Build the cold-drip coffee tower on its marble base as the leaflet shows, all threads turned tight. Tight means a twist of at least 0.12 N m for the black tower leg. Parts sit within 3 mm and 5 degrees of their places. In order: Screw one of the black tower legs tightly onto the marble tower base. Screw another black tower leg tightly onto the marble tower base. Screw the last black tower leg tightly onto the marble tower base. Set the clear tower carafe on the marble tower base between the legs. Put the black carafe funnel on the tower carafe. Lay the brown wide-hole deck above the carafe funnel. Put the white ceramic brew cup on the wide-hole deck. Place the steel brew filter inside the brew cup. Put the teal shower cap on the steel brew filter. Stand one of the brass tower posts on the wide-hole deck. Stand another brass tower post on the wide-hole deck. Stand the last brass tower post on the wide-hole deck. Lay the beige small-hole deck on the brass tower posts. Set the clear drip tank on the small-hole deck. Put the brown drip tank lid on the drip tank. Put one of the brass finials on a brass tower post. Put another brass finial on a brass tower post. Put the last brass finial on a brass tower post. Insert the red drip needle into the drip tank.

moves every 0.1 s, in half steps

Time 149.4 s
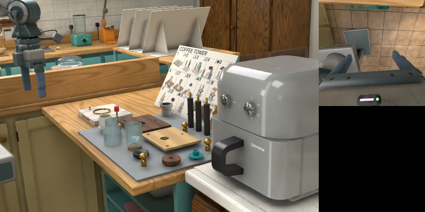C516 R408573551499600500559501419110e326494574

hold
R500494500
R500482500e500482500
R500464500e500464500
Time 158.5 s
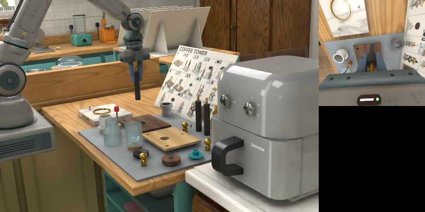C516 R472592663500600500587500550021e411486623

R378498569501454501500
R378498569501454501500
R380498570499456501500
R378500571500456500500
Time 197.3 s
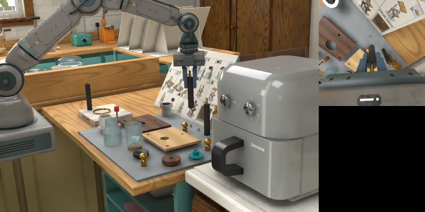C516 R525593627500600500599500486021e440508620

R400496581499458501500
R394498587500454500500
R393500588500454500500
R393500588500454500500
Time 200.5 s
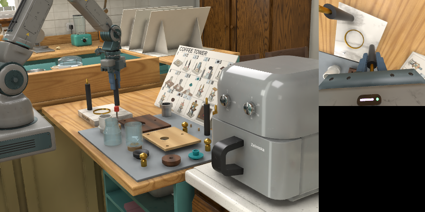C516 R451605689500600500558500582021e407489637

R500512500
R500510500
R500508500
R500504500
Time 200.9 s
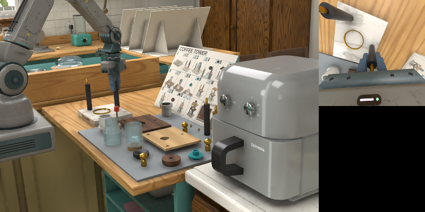C516 R450607689500600500558500582021e408490638

R500504500
R500504500
R500506500
R500506500
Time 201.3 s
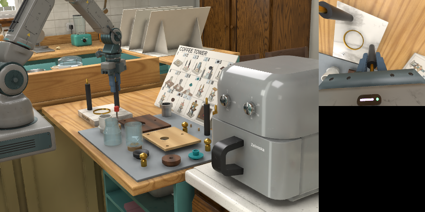C516 R450608689500600500558500582021e408490638

R500498500
hold
hold
hold
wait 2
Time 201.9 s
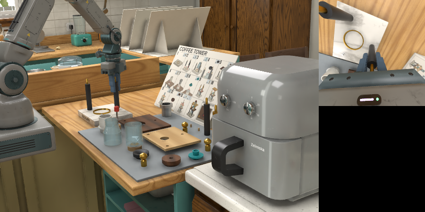C516 R450608689500600500558500582021e408490638

R500498500501546501500
R500500500501592501500
R500500500501616501500
R499500499501618501500
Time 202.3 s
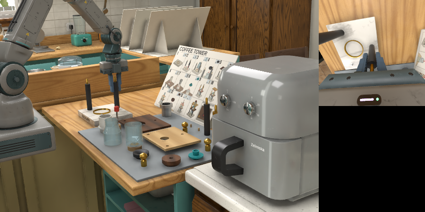C516 R451608689499600500594501535021e406490641

R499498499501618501500
R499498499501618501500
R499498499501618501500e474502524
R497498497501620501500
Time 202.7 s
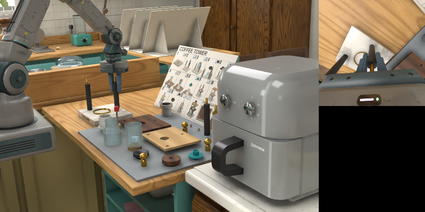C516 R451608689499600500589500455021e401491645

R496498499501620501500
R496500499501620501500
R496500499501618501500
R494500500500618500500
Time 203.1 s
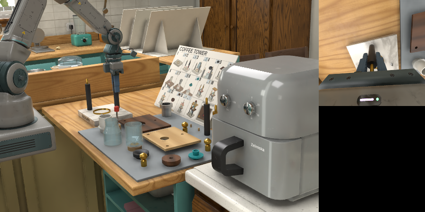C516 R451608688499600500527500404021e396492650

R494500500500618500500e468510527
R494500500500620500500
R494500500500620500500
R493500502500618500500
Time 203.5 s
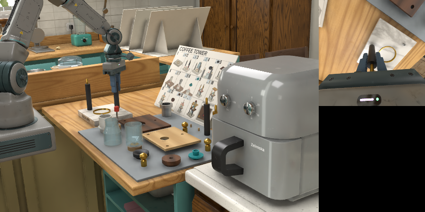C516 R451608688500600500447500415021e390494656

R493500502500618500500e467518535
R494500503500618500500
R494500503500618500500
R494500503500618500500
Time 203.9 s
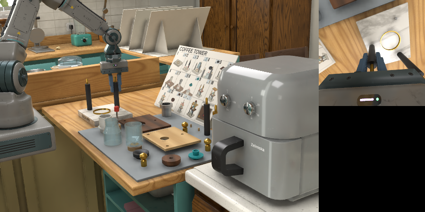C516 R451608688500600500402500481021e384498662

R494500503499620501500
R494500503499612501500
R496500504500572500500
R496500504501530501500
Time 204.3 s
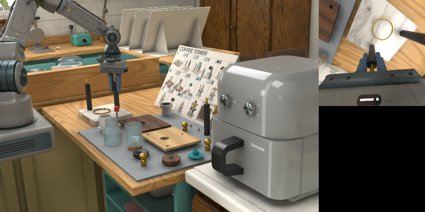C516 R451608688500600500410500543021e379502667

hold
hold
R497500503500494503510e499504504
R496502501500484503500
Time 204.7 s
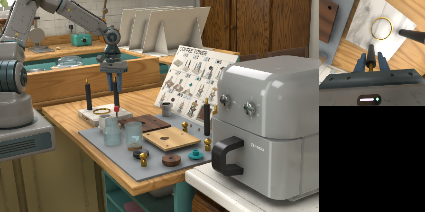C516 R451608688499600499409499542031e379503668

R499502499500448500500
R501500496501410499500
R503498497503388500500
R503500500501382501500
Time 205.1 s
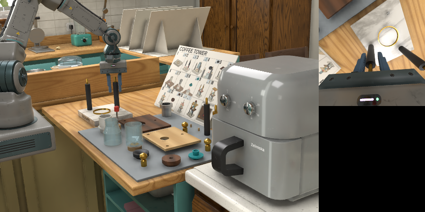C516 R450608688499600500402499482031e383499664

R503500500500382500500
R500500500500382500500
R497498500500384500500
R500498500500384500500e524486473
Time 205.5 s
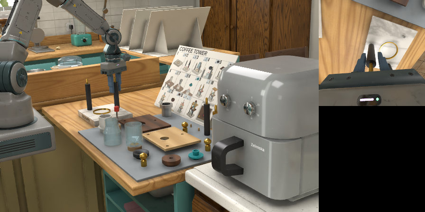C516 R450608688499600499446499416031e389495657

R501500501501384499500
R500500500501382501500
R500500500500382500500
R501498499500384500500
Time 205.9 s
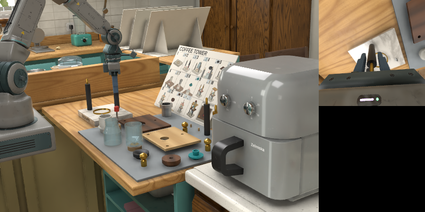C516 R451608688500600500524500403031e394493651

R500500500500384500500
R500498500500384500500
R500498500500384500500
R500500500500384500500e521496478
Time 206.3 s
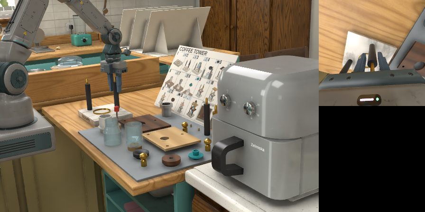C516 R450608688499600500587500451031e400491646

R500500500501382501500
R500500500501382501500
R501498499500384500500
R500500500501384499500
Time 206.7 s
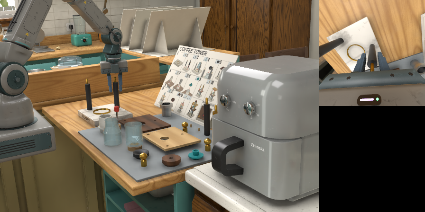C516 R451608688499600500596501529031e404491641

R500500500500384500500
R500500500500382500500
R500500500500382500500e520500483
R500500500500384500500
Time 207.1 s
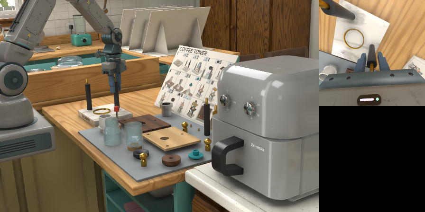C516 R450608689499600500544501590031e409491637

R499500499500384500500
R500500500500390500469
R501500499500424500500
R500500500500470500500
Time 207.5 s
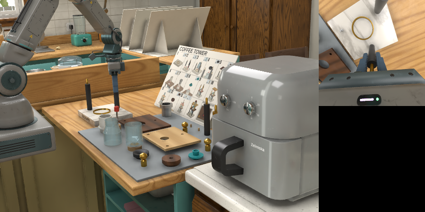C516 R450608688499600499482500598021e414491634

R500500500500536500500
R500500500500586500500
R500500500500614500500
R500500500500618500500
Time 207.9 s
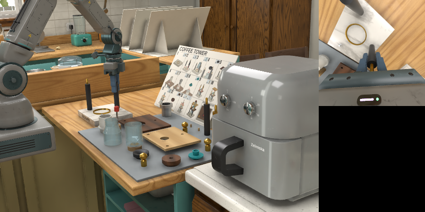C516 R450608688499600500539501592021e411491636

R500500500500620500500e471498525
R500500500500620500500
R499500499500618500500
R499500499500618500500
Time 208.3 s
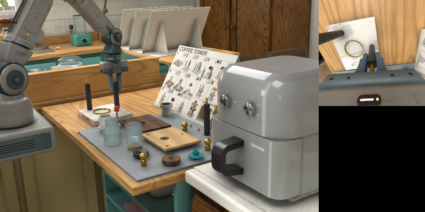C516 R451608689499600500594501534021e406491640

R499500499500618500500
R499500499500618500500
R497500497500618500500e471502527
R497500497500618500500
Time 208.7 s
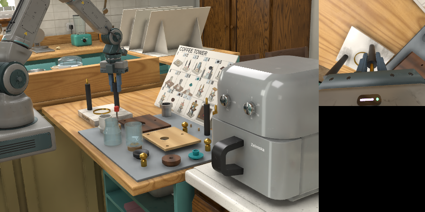C516 R451608689499600500589501454021e401491645

R497502497500618500500
R497502497500618500500
R497502497499620501500
R496502499499620501500
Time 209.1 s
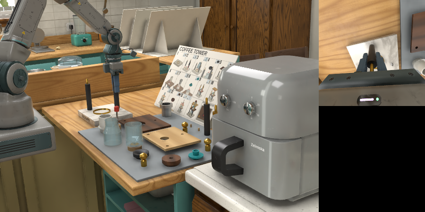C516 R451608688500600500526500403021e396492650

R496502499499618501500e469512532
R496502499500618503500
R496502499500618503500
R494502500499618501500
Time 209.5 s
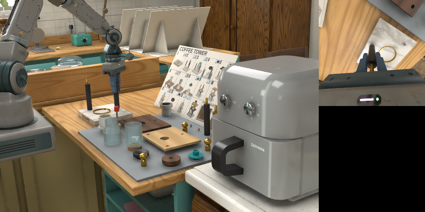C516 R451608688500600500447500415021e390494656

R494502500499618501500
R494502500500618503500e469522534
R494502500500618503500
R494502500499618501500
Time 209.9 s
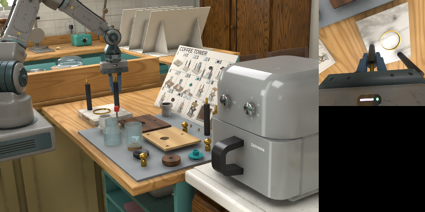C516 R451608688500600500402500481021e384498662

R494502500499618501500
R494502500500612503500
R496502501499574501500
hold
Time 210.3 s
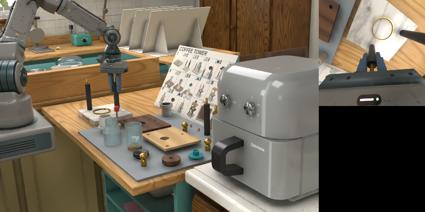C516 R451608688500600500410500543021e379503668

R497502500
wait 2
R497502500500494503510
R497504500500484503500
R497504500501448501500
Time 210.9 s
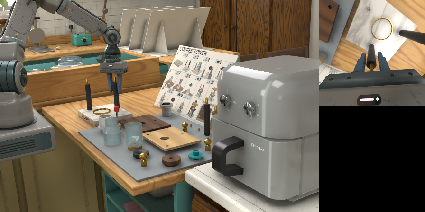C516 R451609688499600500408499540031e379503668

R501502499500410500500
R501498499500388500500e525476471
R500498500500382500500
R500498500500382500500
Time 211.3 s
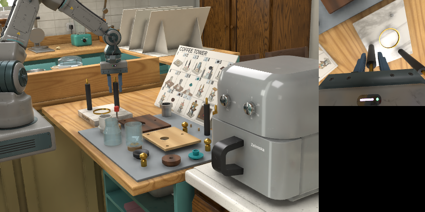C516 R451609688499600499404499472031e384498662

R500500500500382500500
R501500499503384500500
R500500500501384501500e525484471
R501498499500384500500
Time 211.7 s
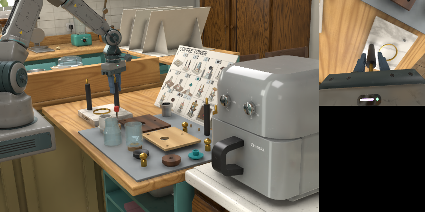C516 R451609688499600500454500411031e390494656

R499498501500382500500
R500500500500382500500
R501500499500384500500
R500500500500384500500
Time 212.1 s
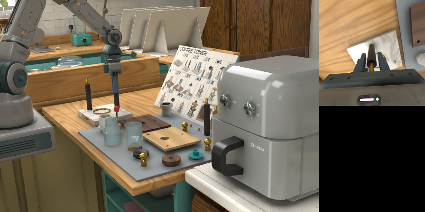C516 R451609688499600500534500406031e396492650

R499498501501384501500
R500498500501382501500
R501500499501382499500
R500500500501384499500e518496481
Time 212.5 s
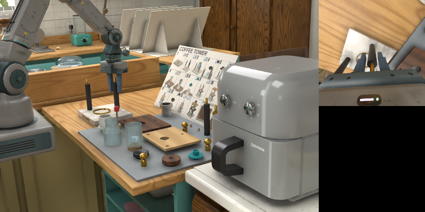C516 R451609688499600500592501460031e401491645

R500500500500384500500
R500498500500384500500
R501500499500384500500
R500500500500384500500
